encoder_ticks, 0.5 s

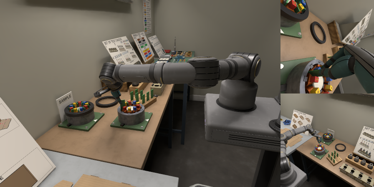R joints -63 82 -82 71 36 71 53, 553 80 936, -19 -24 -95, 55 -83 10, 0, tips 13 33 105, 14 43 106, 6 38 52. Torso joints 575. Base. Camera 222 745 1274, 30 -87 -38, -95 -31 -5
1335,2984,1111,2860,2454,2855,2654,0,13,33,105,14,43,106,6,38,52,575,0,0,2048

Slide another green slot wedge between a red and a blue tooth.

1340,3012,1136,2856,2464,2831,2678,0,15,43,101,15,34,102,6,38,52,575,0,0,2048
